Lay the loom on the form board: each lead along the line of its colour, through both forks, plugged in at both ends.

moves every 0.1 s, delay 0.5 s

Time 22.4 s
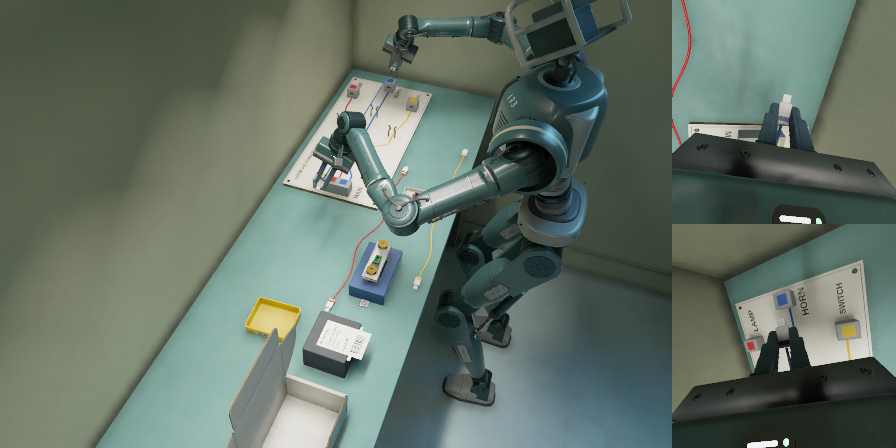C546 R549785721487591538590527465016e632736700 L489785568463593495412466534016e539753505

hold
hold
hold
R500501502 L498502499
R498507502 L497507499498499501500
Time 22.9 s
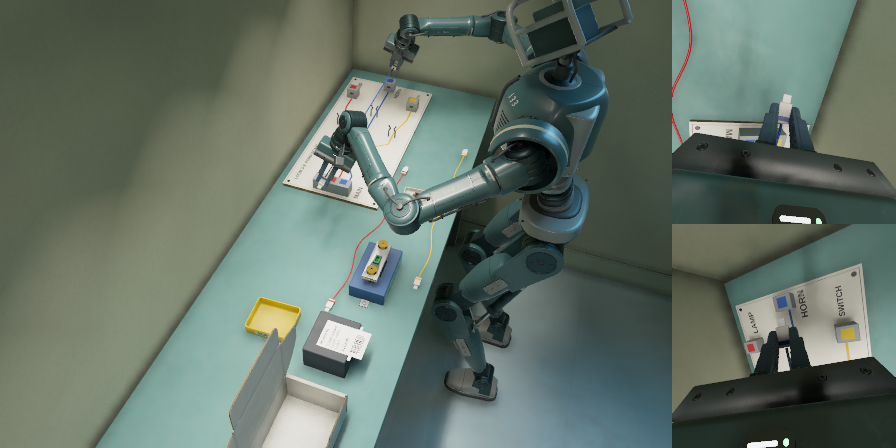C546 R550785721487591538590528465016e633736701 L490785569463593496412466534016e540753505

R495514503 L495514500496498502500
R491525504501499499500 L491524500493497502500
R488533505501498499500 L489532501490496503500
R489536505501498498500 L490533501491496502500
R492533505501499498500 L492528500493497501500
R496530502500500497500 L495521499495499499500
R499526501499500496500 L497516499496500498500
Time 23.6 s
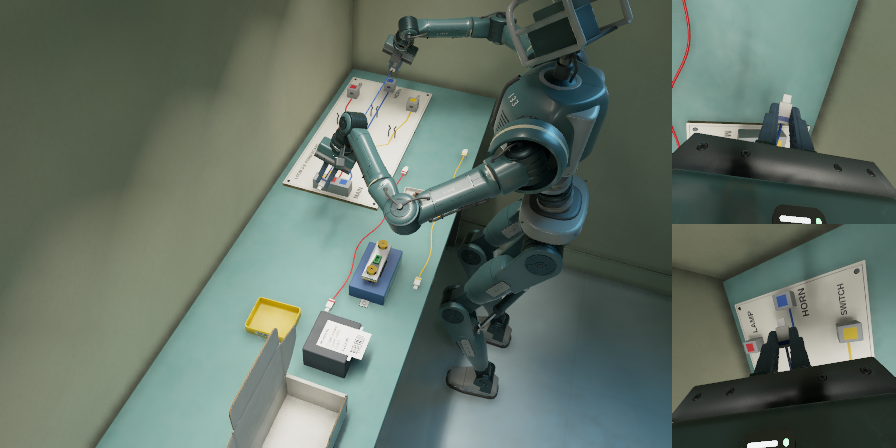C546 R549787721487592538590528465016e632737700 L490788569462592493412466533016e540754506

R501524501499500495500 L499513499497500496500
R501523502499500495500 L499512499497500496500
R501521501500500496500 L499511499498500497500
R501516501500500497500 L499508500498500498500
R501509501 L500505501
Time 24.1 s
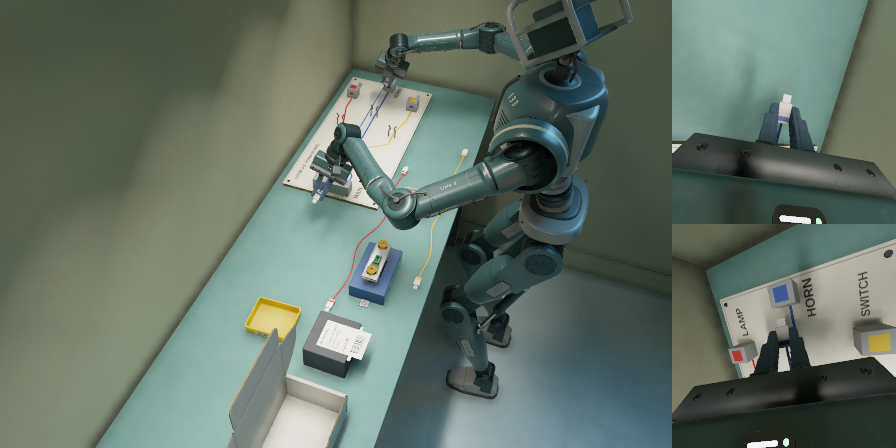C546 R543804723488592538591525467016e625743696 L486802570461590480411469532016e541757514

R501504501500500499500 L500502502499500499500
R501502501 L500502502
L501501503
L501500504
L501500504
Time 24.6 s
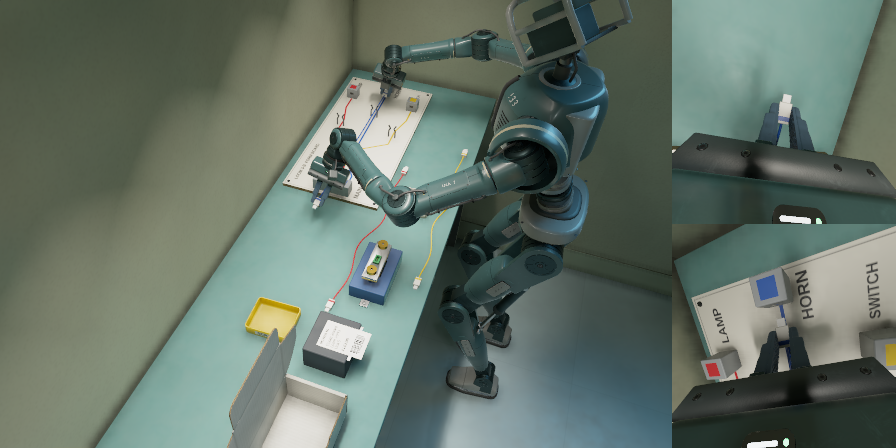C546 R543815723495593536593518467016e620747693 L486808570467591477409475533016e541758518

L502500505
R500500500500500499500 L504499507
R500499500500499498500 L509497514498500498500e498494512
R500498500500499497500 L514496521497500496500e496490520
R500497500500499496500 L518495527497500495500e498491527
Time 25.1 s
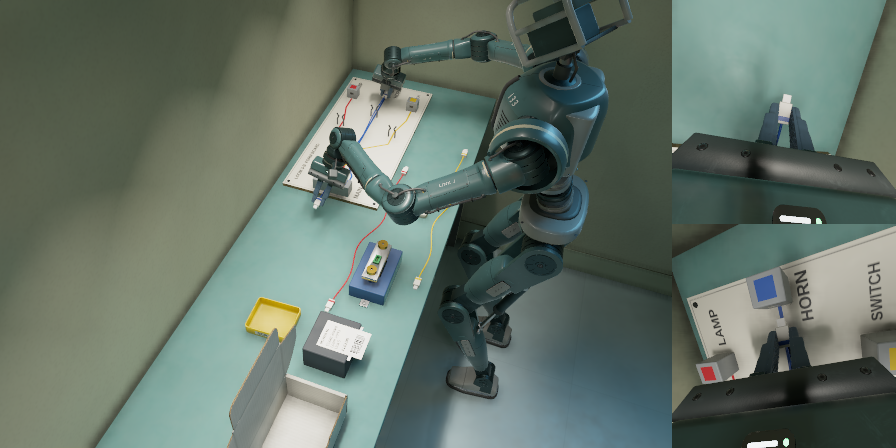C546 R543816723495593536593517467016e619748692 L486808572467591476409476533016e541759520

R500497500500498495500 L522495532497500495500e499490533
R500497500500498495500 L523495534496500495500e501488535
R500498500499498496500 L523496534496500495500e504490537
R500498500498499496500 L522497533496501494500
R500498500497499496500 L522499533497501495500
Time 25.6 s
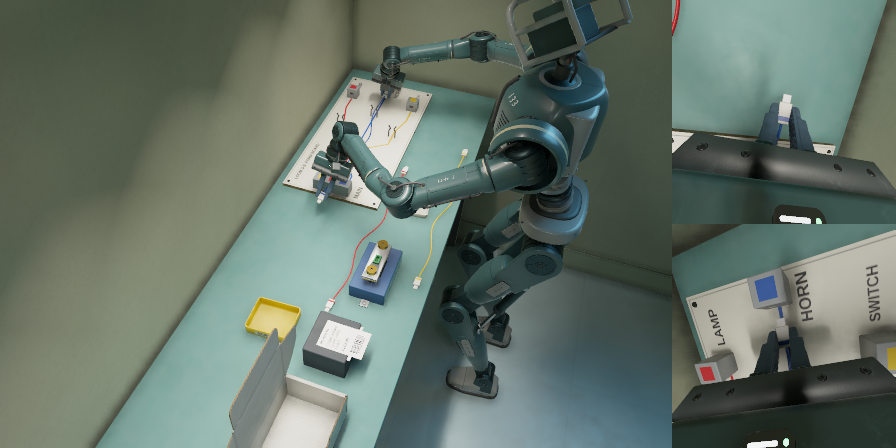C546 R544815723498593536593515467016e618748692 L490807577470592474408479534016e540756525

R500498501497498496500 L521501533498502495500
R500498501498498497500 L520503531498502495500
R500498501498499498500 L516506524499502496500
R501498500498499498500 L511511515501502496500
R501498501 L504516504503503497500
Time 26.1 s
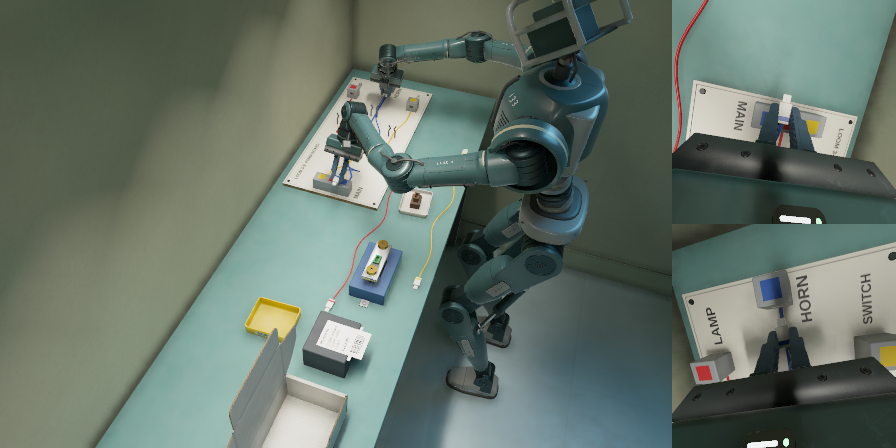C546 R544814723504594535595507470016e614747689 L501805595479592468407491535016e541752544

R501499502 L500518497504503498500
R502500503 L498514495503502498500
L499508496
R501501502 L499503497
R501500502 L499501497
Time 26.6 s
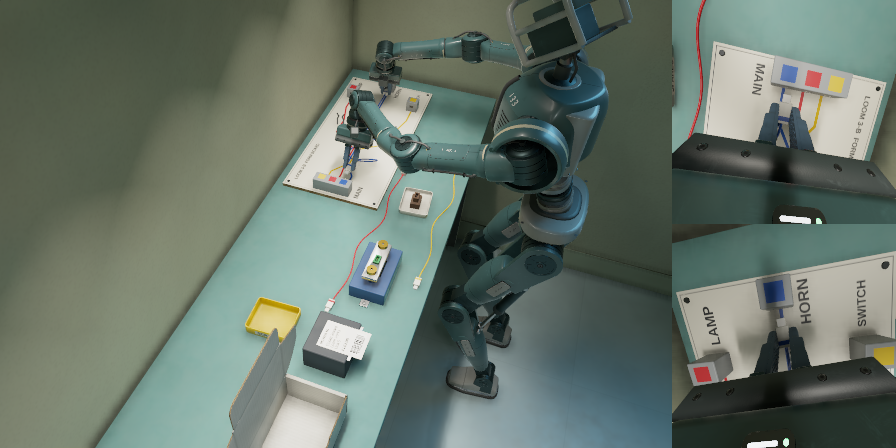C546 R544813723508595531596500473016e611746688 L510808609485593466408500538016e548750559

R501500502 L499500498
hold
L500500500
hold
hold
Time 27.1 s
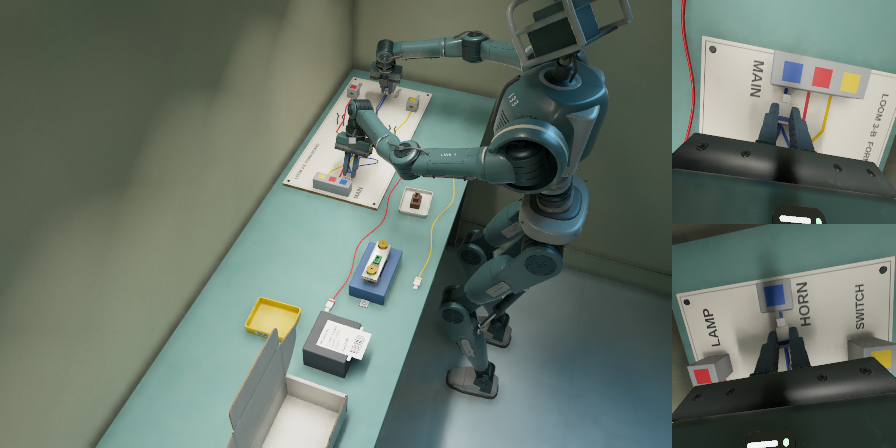C546 R544813725509595531596500473016e611746688 L510814607487595470409501541016e547753556

R500500502 L499501499
R499500504 L499501498
R499500503 L499501497501500499500
R500500502 L499500498
R501500503 L499500497500500500500
R502500504 L499500497
R502499502 L499499497
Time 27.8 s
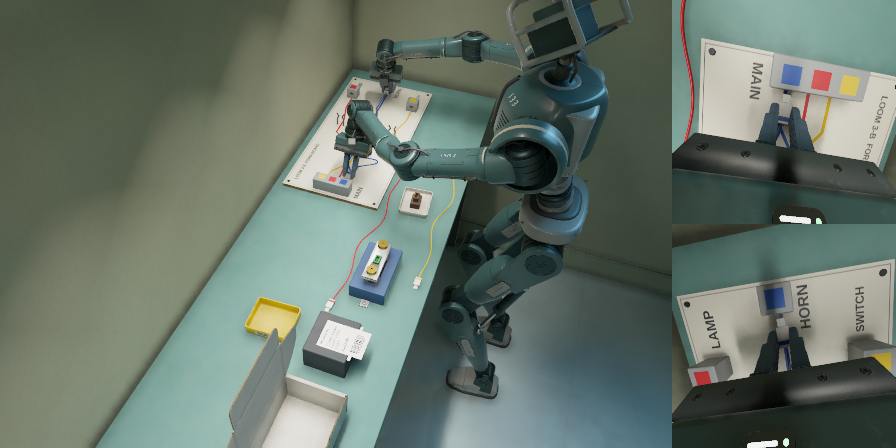C546 R545813725509595531596500473016e611746688 L510814607487595470409501541016e547754555

R503498502 L500498497
R503497502 L501498497
R503498502 L501499497
R503498503503502499500 L500499496497499501500
R503499505506503498500 L499500494494497502500
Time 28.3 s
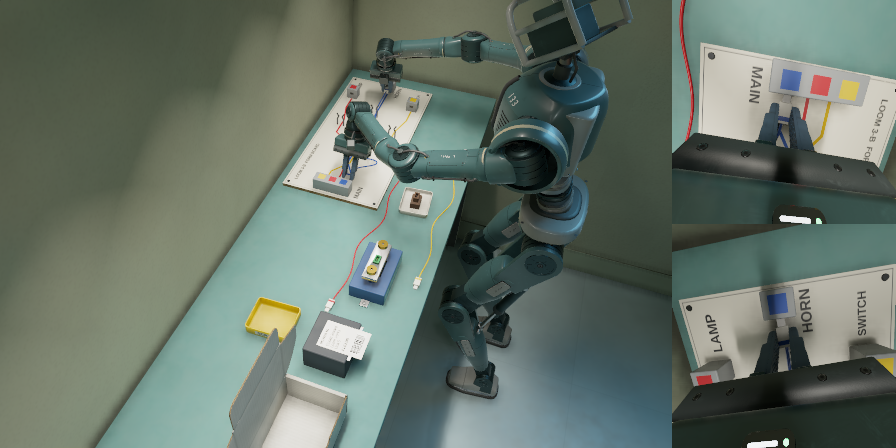C546 R544813727509595531596500473016e610746687 L509814605487595471409501541016e546754554

R503500508510505496500 L496501493490495504500
R503501510511506496500 L495502492489493505500
R503500509509504497500 L495502492491495504500
R503500508 L496501492
hold
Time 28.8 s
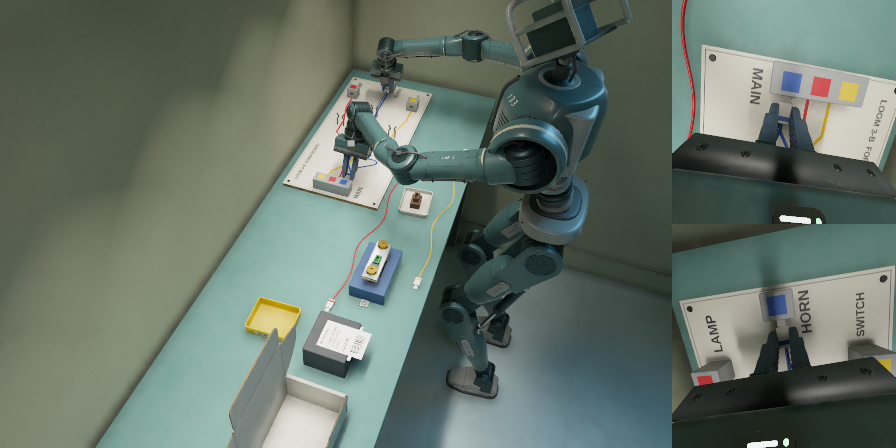C546 R545813727509595531596500473016e611745688 L509814605487595470409500541016e546754552

R503499507
hold
R504500511502501499500 L495501490497498501500
R506500514503502499500 L494501486
R507500518504501499500 L492501482496498501500
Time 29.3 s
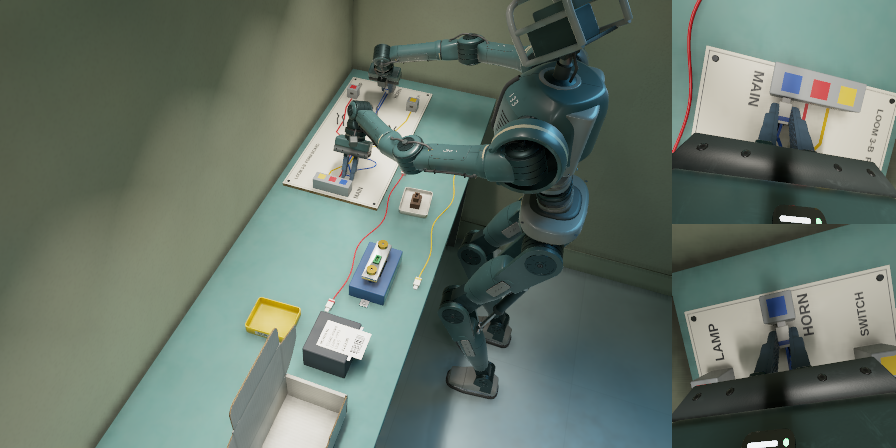C546 R545813728515590541594500467016e607746685 L509814604485590459407500536016e550752560

R509501521505501499500 L491501479494497502500
R509501522 L491501479
hold
L490501478
hold
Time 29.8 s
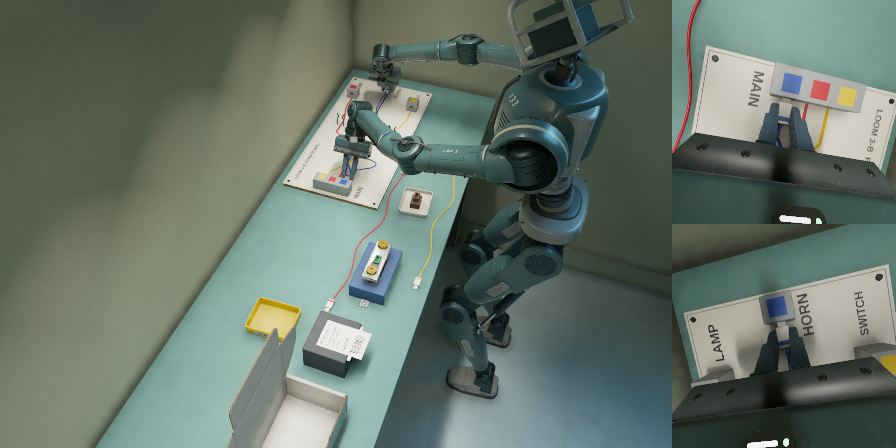C546 R545813728515590540594499466016e606746684 L509814604485590460407500536016e549752560

hold
L494502487492496503500
L497502493491497503500
L498502495491498503500
L498501495493499502500
L497501493494499502500
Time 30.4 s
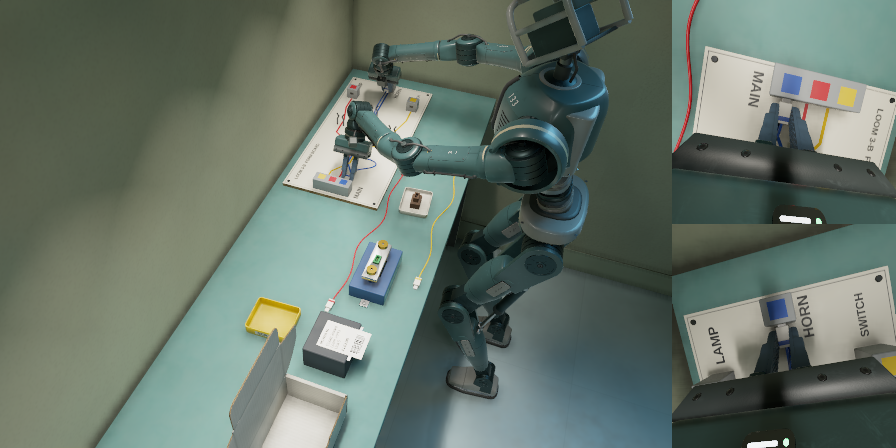C546 R545813729516590540594499465016e606746684 L509814604485591461407500537016e549753559

L497501492495499502500
L496501489495499502500
L494501486
L494501486
L494501486
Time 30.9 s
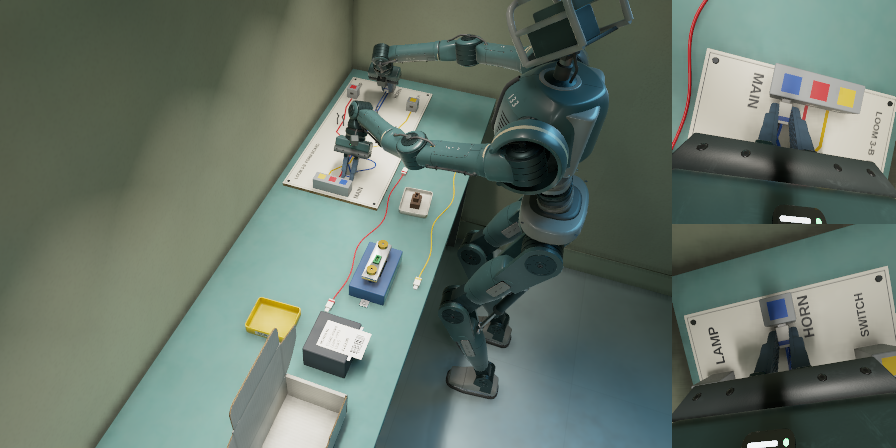C546 R545813729516590540594499465016e606746683 L508815604483587454406500535016e552751565

hold
hold
L496501491498498500500
L498500495502498499500
L498500496504498498500
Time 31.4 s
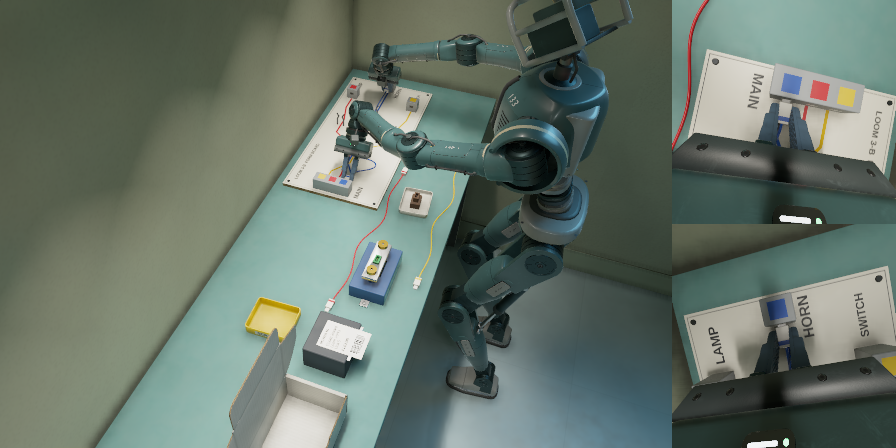C546 R545813729516590540594499465016e606746684 L508815604482587454407500536016e552752565

L498499496505499497500
L498499495506499497500
L497499493506499497500
L495499490
L494499487501498499500
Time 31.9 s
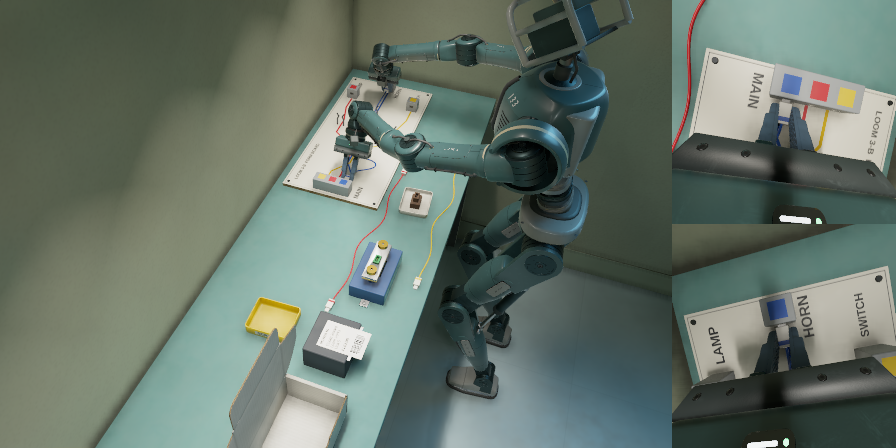C546 R545813729516590540594499465016e606746684 L508815604484589457407500535016e551752563

L494499487
hold
L494499487
hold
L494499486
